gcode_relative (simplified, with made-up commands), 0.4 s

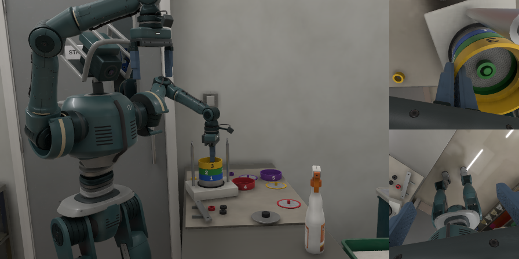R 408 -84 572, 0 0 -100, 0 -100 0, 110. L 147 508 158, 0 0 -100, 43 -90 0, 3. Base. Camera 1156 -792 601, -64 75 -18, 76 64 -3

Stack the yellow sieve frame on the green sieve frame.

T2 G91 G1 X0.1 Y0.1 Z-3.1 A0.0 B0.0 C0.0 S18.4
